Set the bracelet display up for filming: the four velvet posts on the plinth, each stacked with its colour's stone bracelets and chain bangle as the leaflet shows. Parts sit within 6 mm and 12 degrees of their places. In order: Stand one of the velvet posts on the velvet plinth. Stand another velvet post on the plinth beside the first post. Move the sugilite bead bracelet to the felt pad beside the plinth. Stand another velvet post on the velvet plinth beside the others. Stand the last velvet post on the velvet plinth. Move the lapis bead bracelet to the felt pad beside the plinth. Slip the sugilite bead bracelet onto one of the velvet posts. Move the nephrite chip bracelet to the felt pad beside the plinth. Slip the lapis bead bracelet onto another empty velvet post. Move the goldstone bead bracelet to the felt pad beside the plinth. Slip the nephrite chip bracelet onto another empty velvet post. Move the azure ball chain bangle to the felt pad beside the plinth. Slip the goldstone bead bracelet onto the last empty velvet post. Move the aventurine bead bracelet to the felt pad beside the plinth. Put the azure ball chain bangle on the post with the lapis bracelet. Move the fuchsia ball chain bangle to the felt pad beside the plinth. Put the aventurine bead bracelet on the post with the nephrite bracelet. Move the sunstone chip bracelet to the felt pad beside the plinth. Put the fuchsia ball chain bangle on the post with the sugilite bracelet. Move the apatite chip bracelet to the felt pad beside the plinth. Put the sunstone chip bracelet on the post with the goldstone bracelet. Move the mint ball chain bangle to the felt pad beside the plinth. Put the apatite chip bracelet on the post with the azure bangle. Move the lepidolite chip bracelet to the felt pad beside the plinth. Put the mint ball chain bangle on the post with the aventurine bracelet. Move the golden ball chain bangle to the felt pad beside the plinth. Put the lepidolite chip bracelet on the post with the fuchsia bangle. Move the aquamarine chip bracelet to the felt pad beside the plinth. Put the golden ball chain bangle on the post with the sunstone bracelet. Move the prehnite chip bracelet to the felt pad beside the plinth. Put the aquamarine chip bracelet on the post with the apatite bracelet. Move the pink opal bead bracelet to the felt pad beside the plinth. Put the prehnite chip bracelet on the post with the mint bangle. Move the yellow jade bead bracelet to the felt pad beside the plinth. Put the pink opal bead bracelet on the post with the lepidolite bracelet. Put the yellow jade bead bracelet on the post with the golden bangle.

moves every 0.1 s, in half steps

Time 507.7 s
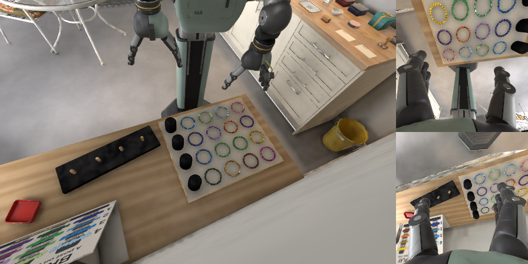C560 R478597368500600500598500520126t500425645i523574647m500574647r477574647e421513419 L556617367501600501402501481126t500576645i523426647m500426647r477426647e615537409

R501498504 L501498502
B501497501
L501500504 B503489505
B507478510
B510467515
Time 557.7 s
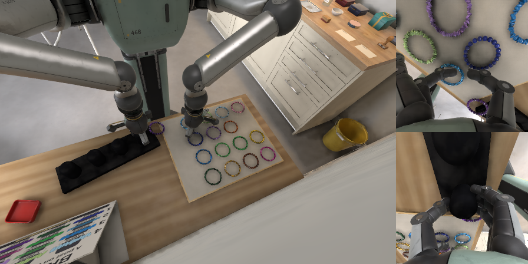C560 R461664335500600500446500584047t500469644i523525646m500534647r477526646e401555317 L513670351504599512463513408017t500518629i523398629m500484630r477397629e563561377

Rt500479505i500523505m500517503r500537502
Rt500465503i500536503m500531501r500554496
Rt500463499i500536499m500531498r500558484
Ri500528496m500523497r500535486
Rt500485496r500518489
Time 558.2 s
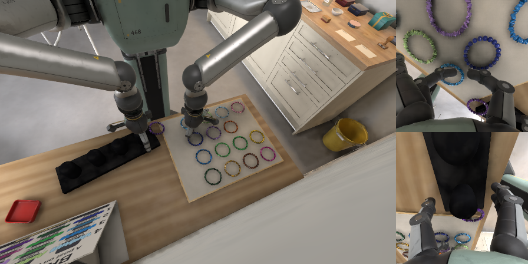C560 R461664335500600500446500584120t500431647i523567649m500569648r477591638e401555317 L513670351504599512463513408017t500518629i523398629m500484630r477397629e563561377

Ri500507498r500510492
Rr500508494
R501496504t500500499i500499499m500498499
R508486512498500501500t500504500i500495500m500494500
R518478523498500505500t500507500i500492500m500492500
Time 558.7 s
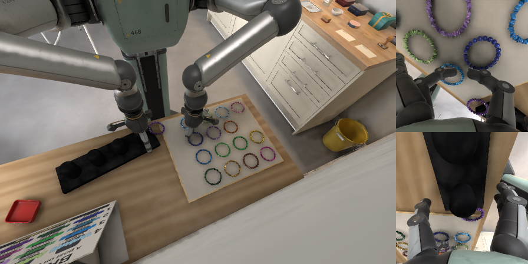C560 R462663336500600500446500584125t500427645i523571647m500571647r477603629e402554317 L513670351504599512463513408017t500518629i523398629m500484630r477397629e563561377

R541486547492500513500t500509500i500490500m500491500
R563500567487500519500t500510499i500490499m500490499
R564508571488500521500t500508499i500490499m500490499e661498526
R552506559491500516500t500507500i500490500m500490500e625500531
R527504535494500508500t500506500i500490500m500490500e571502522
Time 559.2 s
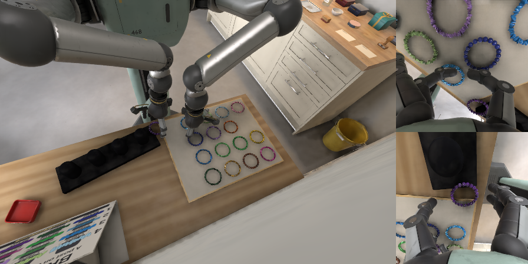C560 R475663350484598491446499584097t500440645i523555646m500555646r477603629e435552322 L514670351504599512463513408017t500518629i523398629m500484630r477397629e563561377

R507500515t500506500i500494500m500495500
Rt500508500i500495500m500495500
Ri500499500m500499500
R500500500t500501500i500495500m500495500
Rt500498499i500498500m500499500
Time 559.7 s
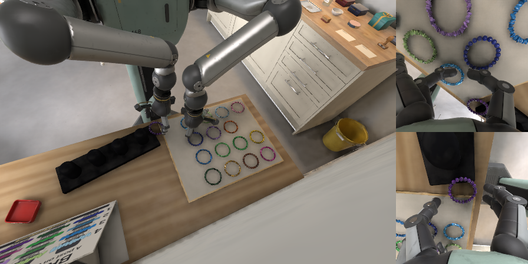C560 R476663352484598491446499584083t500448645i523548646m500548647r477603629e438552323 L513670351504599512463513408017t500518629i523398629m500484630r477397629e563561377

Rt500501499i500499500m500499500
R499500503t500503500 L501500502
R496514501t500507500i500496500m500495500r500499501 L511508496
R496528501502500499500t500502500i500501500m500499500r500500499 L525518492499502498500
R496536501t500502500i500501500m500501500 L528530490
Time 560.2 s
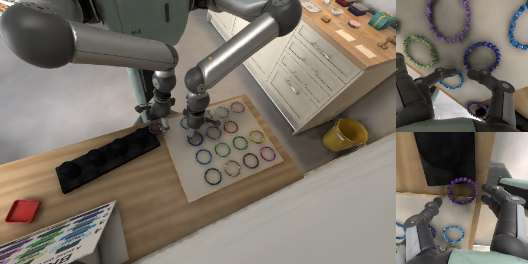C560 R476666352484598492446498584076t500451645i523545646m500545647r477602630e439554322 L516672350505599512462513408017t500518629i523398629m500484630r477397629e564562377

R496538499i500498500m500498500r500501499 L525536492t500498500m500501500
R496526501t500504500i500493500m500494500 L513524495t500495500i500499500m500505500
R499508503t500508500i500490500m500490500 L503508501
R499500503t500511500i500495500m500495500 L499504504m500505500
Rt500506500i500495500m500499500 Lt500498501m500505500
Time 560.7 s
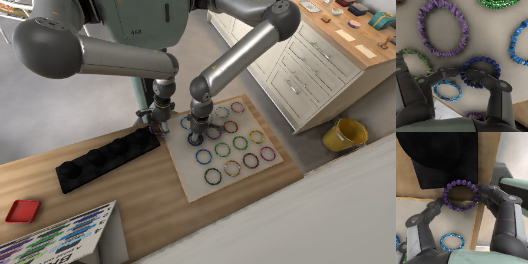C560 R475672352484598492446498584067t500455645i523538646m500540647r477601631e440559321 L519677348505599511462512408007t500513628i523397629m500488630r477397629e565565377

Rt500501500i500498500m500497500 Lt500498501m500505500
Rt500505499i500494499m500491499r500499500 Lt500500501m500499500
Rt500511499i500490499m500487499r500496503 Lt500498499i500502501m500506496r500502501
Rt500513499i500490499r500494505 Lt500494496i500505504m500514491r500505504
Rt500515499i500490499m500487499r500495504 Lt500492495i500506505m500518489r500506505
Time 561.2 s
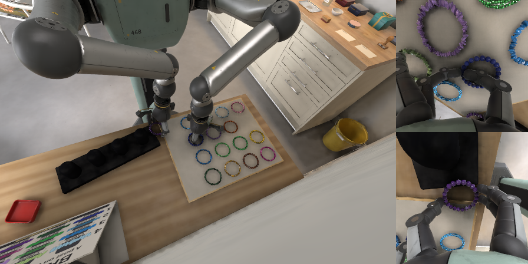C560 R475672352484598492446498584065t500456645i523536646m500539647r477594637e440559321 L519677348505599511462512408003t500512627i523401632m500492629r477401632e565565377

Rr500496503 Lt500491495i500506505r500506505
R501496502 L499498504t500489494i500506505m500518489r500506505
R501478504m500487498r500497502 L493484504502498499500i500507505r500507505
R501454504 L481470506501494502500r500507504
R495428498501500497500 L463472510501484504500i500507504r500507504
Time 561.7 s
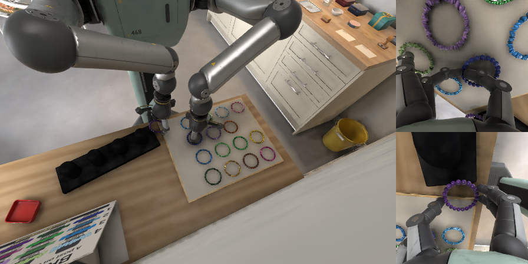C560 R476665352484598492446498584065t500456645i523536646m500539647r477589640e439555322 L517674349504599512465513407002t500512628i523409638m500492630r477411639e565563377

R482412489502500495500e437438500 L449484513502476506500i500507504r500507504
R461416471504500494500r500498501e406440496 L437490513503470508500i500507504r500507504
R441438457504500494500e385460492 L433492514501466510500i500507504r500507504
R426466445504500494500e374486490 L435492514501466510500i500507503r500506503
R420486439504502494500r500497502e371504493 L437492513499466509500
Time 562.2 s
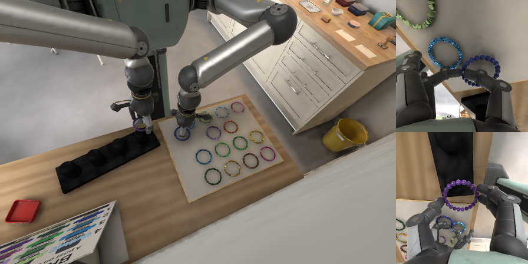C560 R464649342490599495446499584065t500456645i523536646m500539647r477587641e412543321 L502672352494599513490513401002t500512628i523419644m500492630r477420644e563567376

R417498437504502494500e371514500 L437494513499468509500
R416500438505500496500 L437494515499468509500
R417502437503500497500r500500499 L436494517499466509500
R417504437502500495500 L436496517497466510500e489516491
R417504437504500494500r500499500 L437498515497468510500
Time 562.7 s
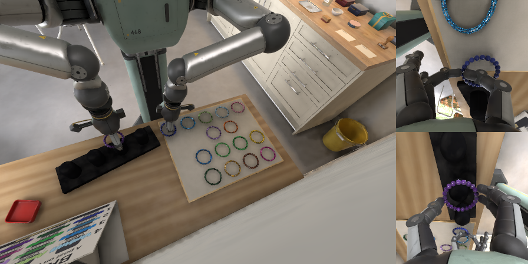C560 R442650325495600499446498584065t500456645i523536646m500539647r477584642e378549324 L484670356482598508521511403002t500512628i523422645m500492630r477422645e561572373

R420504439502500495500r500495502 L439498514497468510500
R431504447502500495500 L442498516497470510500
R449502460r500495502e455516524 L452498514496474508500
R471500478500500500500 L470498512498484505500
R491498492 L489500506
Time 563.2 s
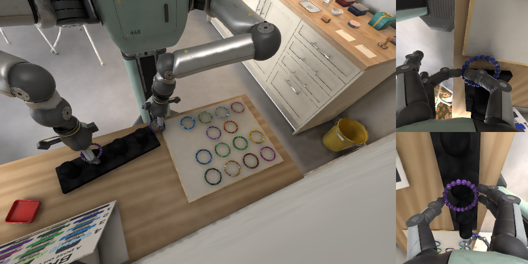C560 R425651311500600502446498584065t500456645i523536646m500539647r477579644e360555332 L470670359475597500544511411002t500512628i523422645m500492630r477422645e557577371

L499500503
hold
hold
hold
hold
L503498503t500488492i500501501m500517489r500501500
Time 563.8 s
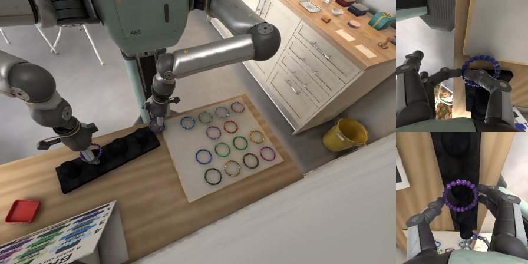C560 R425651311499600501446498584065t500456645i523536646m500539647r477578644e360555332 L470670359475597500543511410002t500512628i523422645m500492630r477422645e556577371

L505498502
hold
R501498504
hold
hold
R499512503 L494518502
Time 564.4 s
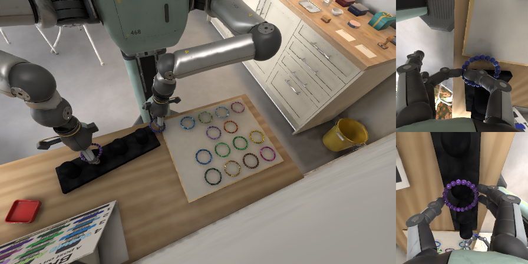C560 R425651311499600501446498584065t500456645i523536646m500539647r477578644e360555331 L470670359475597500543511410002t500512628i523423645m500492630r477423645e557577371

R497526503 L490536501t500491494m500513493
R497532503 L492528503t500497498m500505498
R501532502 L498510501t500501500m500501500
R501534504 Lm500499500
R501538504 Lt500501500
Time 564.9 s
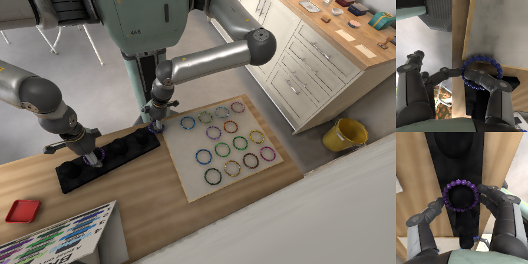C560 R424660311499600502446498584065t500456645i523536646m500539647r477578644e361559330 L468676359475597500543511410004t500513628i523423645m500491631r477423645e555581370

R501542504 Lt500502500m500499499
R501542502t500511499i500493499m500490499e507530489 Lt500504500m500497499
R501528502t500504500i500498500m500497500e504524492 Lt500507500i500492496m500493499r500492496
Rt500499500i500501500m500501500e499514496 Lt500505501i500485492r500486492
R501498504 Lt500502501i500484491m500496501r500486492
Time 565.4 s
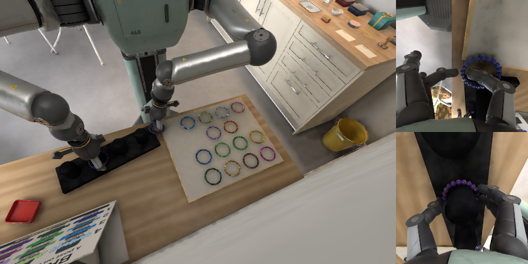C560 R425668311499600502446498584067t500455645i523537647m500540647r477578644e362565328 L469676358475597500543511410015t500518628i523415642m500485630r477416642e555581370

Rt500499500i500501500 Lt500499501i500487491r500488492
Rt500499500m500501500 L501500504i500490492r500491494
Rt500497500i500503500m500503500 Li500492493r500493495
Rt500494500i500507500m500507500r500508496 Li500494495r500494496
Rt500495500i500508500m500505500r500513493 Lr500495496
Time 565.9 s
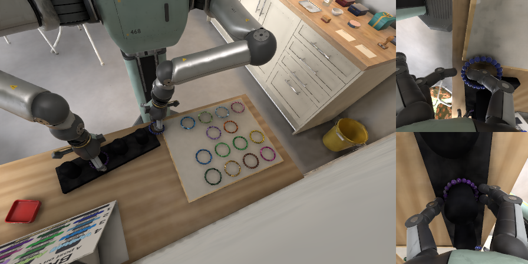C560 R425668311499600501446498584074t500452645i523541647m500544647r477580644e362565328 L469676359475597500543511410016t500518629i523399630m500484631r477401632e555581370

Rt500498500r500514492
Rt500501500r500513492 L501496502
Rt500502500r500510493 L506478498r500499499
R501494504r500508494 L516462490499502498500
R510478509r500505496 L544468468501514496500
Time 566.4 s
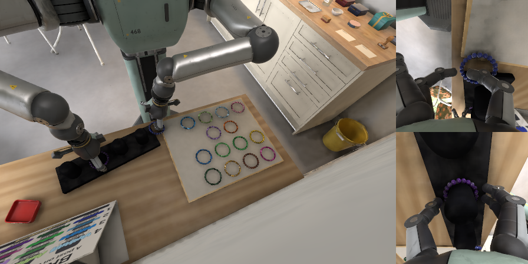C560 R425668311499600501447498584078t500451645i523546647m500546647r477599632e361565328 L470672357475597500543511410016t500518629i523398629m500484631r477398629e556578370

R521462518499500503500r500503497 L572486446504528492500
R548454536498500505500 L588496436504534492500
R571450554496500506500r500501499e573456471 L590496436504534492500e506466511
R581450563494498508500r500504496e593452468 L588498436503534490500
R579452566494500508500r500504496e603452473 L586496437501534491500
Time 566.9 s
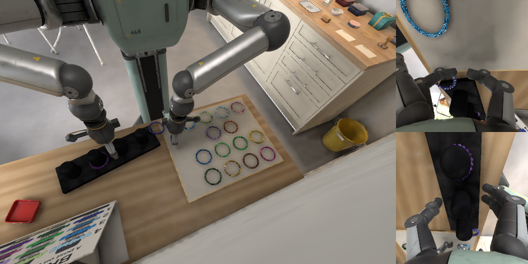C560 R438656322495600498446499584077t500451645i523546647m500546647r477600632e375556323 L492670340484598509515512402016t500517629i523398629m500484631r477398629e559569373

R582458567496500506500e615442484 L584496438501534491500
R584466567496500506500r500504496e626438493 L584498438499534490500
R585486568496500508500r500504496e635462494 L584498438499534490500
R587508570496500508500e643486498 L586498437499534490500
R584532567496500506500 L586496437499534490500
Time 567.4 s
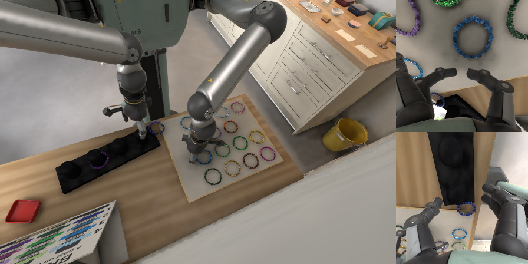C560 R461651340488599494446498584077t500451645i523546647m500546647r477600632e411544320 L516670322496599514484513402016t500517629i523398629m500484631r477398629e553564370

R573550560496500506500 L583496440497532491500
R559552550498500505500 L572498446497528491500
R547544539497498503500 L557498457497524492500e470516485
R527526525 L532498476498514494500e484520491
R508510512 L511498494
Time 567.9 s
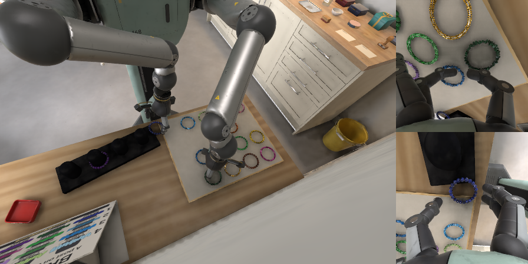C560 R476663352483598491446498584077t500451645i523546647m500546647r477600632e438552323 L533670309505599513463513408016t500517629i523398629m500484631r477398629e545565367

hold
hold
L499498503
hold
hold
hold
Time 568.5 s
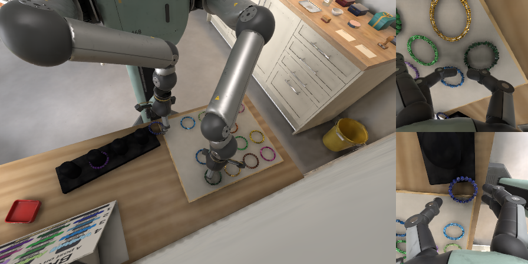C560 R476663352484598491446499584077t500451645i523546647m500546647r477600632e438552323 L533670309505599512463513408016t500517629i523398629m500484631r477398629e545565367

R498500501
L497498503
hold
hold
hold
R495512504 L509510497
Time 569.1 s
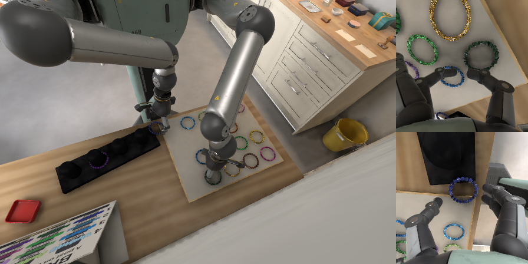C560 R476663352484598491446499584077t500451645i523546647m500546647r477600632e438552322 L533670309505599512463513408016t500517629i523398629m500484631r477398629e545565367

R493528504502502499500 L517524494498502501500
R493538504 L519536494
R497536503499500498500t500502500i500498500m500499500r500503497 L516536497500500500500t500498500m500502500
R498524505t500505500i500495500m500495500 L508524499t500495500m500505500
R499508504t500508500i500491500m500492500 L501508502m500505500
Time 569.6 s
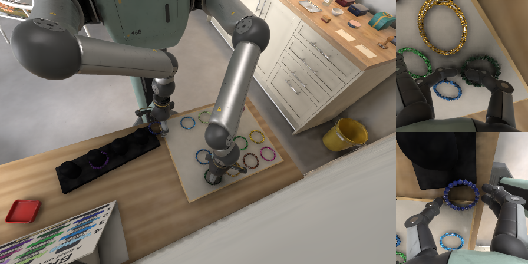C560 R475671352484598492447498585075t500453645i523545647m500545647r477600632e440559321 L537677307505599512462513408012t500515628i523398629m500486631r477398629e544571366

Rt500511500i500489500m500489500r500503497 L500504506m500505500
Rt500510500i500495500m500495500 Lt500498501m500505500
Rt500500499i500499500m500499500 Lt500498501m500505500
Rt500505499i500497499m500495499r500502498 Lt500501500m500504498
Rt500510499i500492499m500491499r500499500 Lt500496497i500504504m500510493r500504504
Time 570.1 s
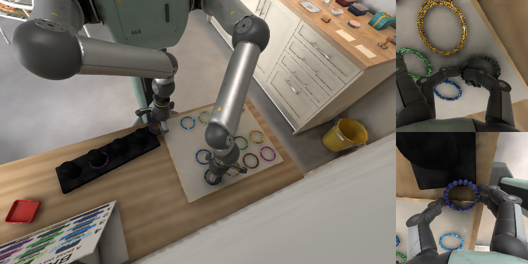C560 R475672352484598492447499585067t500456645i523539647m500541647r477599633e440559321 L537677307505599512463513408004t500512628i523398629m500490631r477398629e544571366

Rt500514499i500490499m500488499r500496503 Lt500492495i500506505m500517488r500506505
Rm500489499r500495504 Lt500490494i500506505m500517488r500506505
Rt500515498i500490499m500488499r500496503 Lt500489494i500506505m500518489r500506505
R501494502 L499500504i500506505r500506505
R501476502r500498501 L491484511500498500500i500507505r500507505
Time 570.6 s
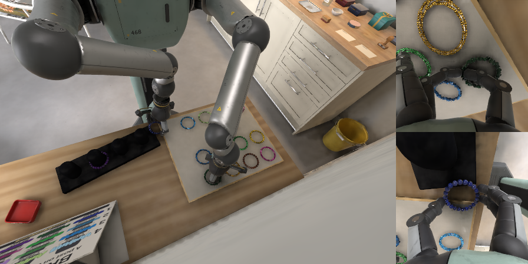C560 R475671352484598492447499585065t500457645i523538646m500541647r477591639e440559321 L537678307505599512463513408002t500512628i523405636m500492630r477405636e544571366

R501450502503498497500e479460505 L478468522501494502500
R495422498509490489500i500489499r500498501 L451468542502482506500
R482406485514484480500r500496502 L423478560503472508500t500488492i500504502r500504502
R464420462519482476500r500495503 L411486568503468508500i500505503r500505503
R448448441521480476500 L407488570503466509500
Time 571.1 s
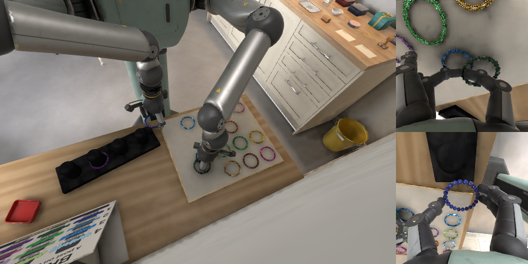C560 R472652348497600500438499578065t500458645i523538647m500541647r477586642e415547319 L522672319498599513480512403002t500512628i523413641m500493630r477414641e553567370

R445482436519482481500r500496502 L409492569501466510500i500505503r500505502
R452504445514486485500 L412494570501466510500
R473508469508492491500 L413496572501466510500
R490502491r500498501 L413498572499466511500i500501500m500516490r500504502
L414498571498466511500
